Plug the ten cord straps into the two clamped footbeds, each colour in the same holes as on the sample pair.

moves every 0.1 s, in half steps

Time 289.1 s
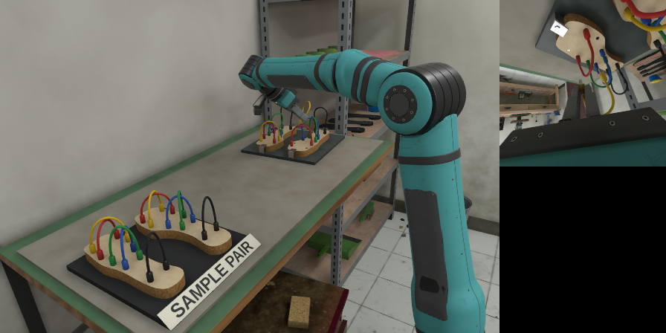C523 R543589545566571523467500594010

R508558480
R503562486
R501556490
R501538493
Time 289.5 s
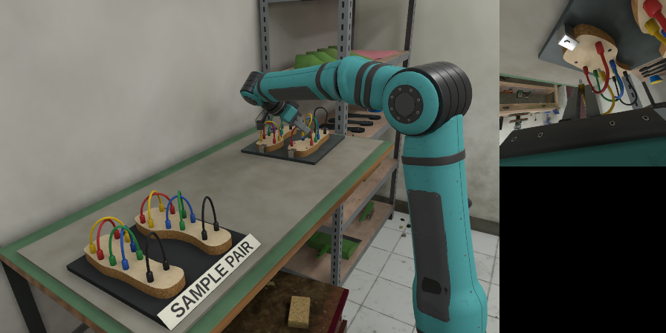C523 R544600542568569525466500594010

R500522494
hold
R500502497
hold
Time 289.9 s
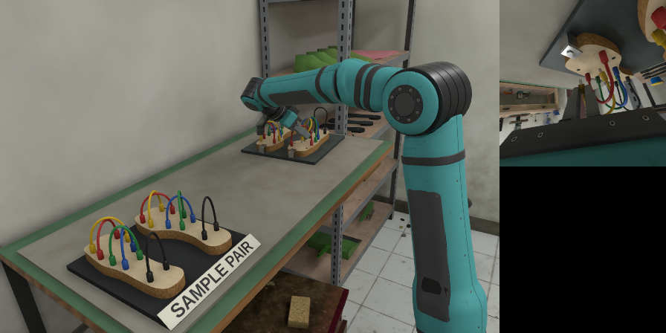C523 R544603542567570524466500594010

hold
R500498497
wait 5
R500496497
hold
hold
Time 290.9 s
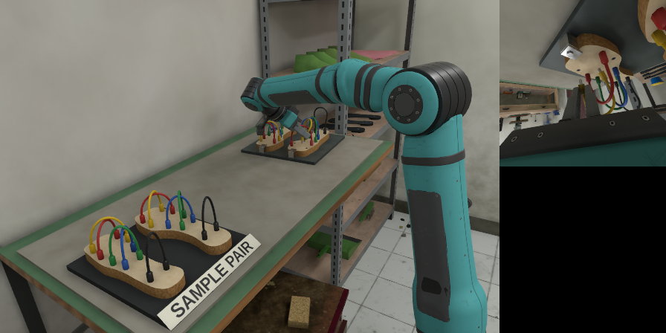C523 R544603542567570524466500594010

R503512497500500500507
R506524497
R508528497
R508520500
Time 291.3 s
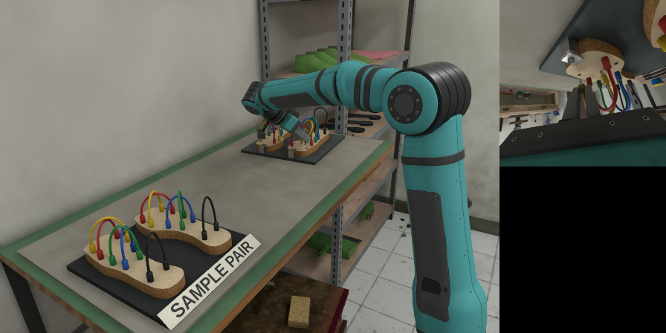C523 R545606542568570524466500594011

R508512500
R507508501
R506506500
R503504497
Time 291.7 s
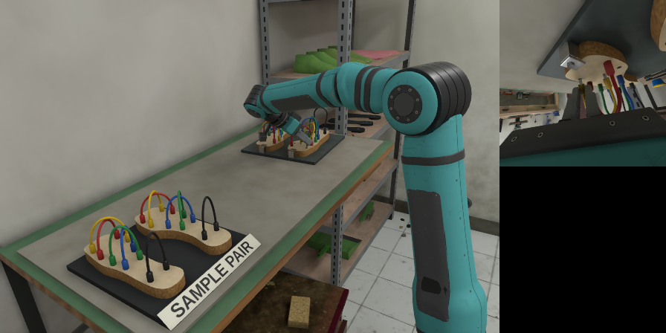C523 R546609542568570524466500594011

R496502496
R490500493
R487498493
R487498493
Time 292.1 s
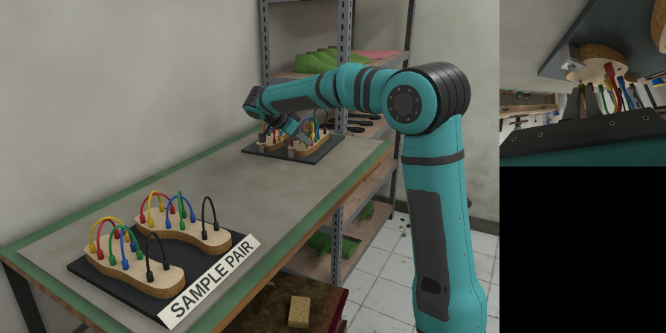C523 R545609542568569524466500594011

R487498493
R490500493499500501507
hold
R498502496
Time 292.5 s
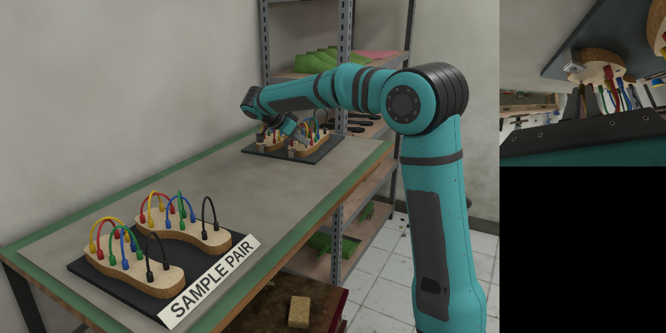C523 R544609541568569524466500594011

R501502499
R504502498
hold
hold
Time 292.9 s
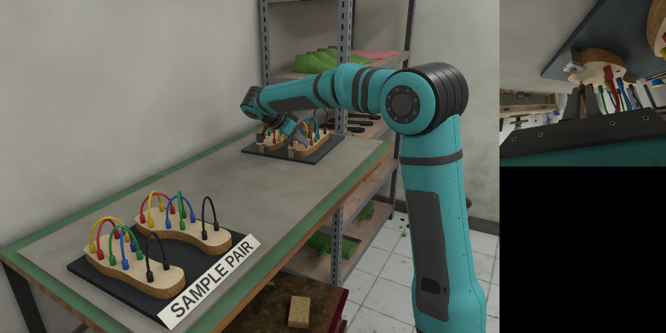C523 R544609542568569524466500594011

hold
R503500497501500501490
R503502497500500503500
R503508497
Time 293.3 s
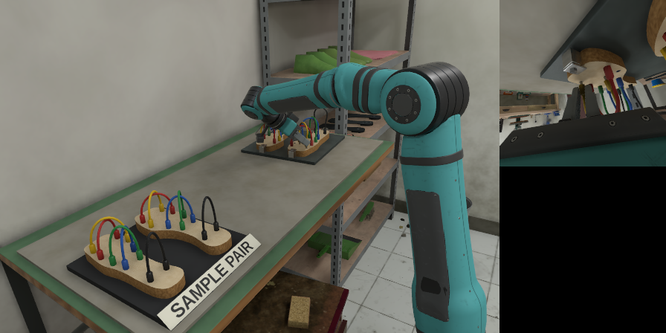C523 R544609541567570524466500594010

R504514498
R504520498497500503500
R506526500497500506500
R508528500496500507500
